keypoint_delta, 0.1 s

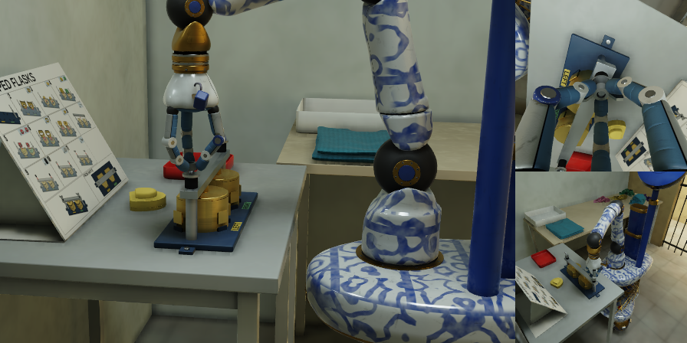R -105 274 1187, 0 100 0, -97 0 26, 15, tips 0 -15 146, 13 7 146, -14 8 146. Base. Camera 420, 0 24 97, 100 -2 0

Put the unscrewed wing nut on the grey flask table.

R500500500486500504514500496t500504498i492497497m508496496 B500500500
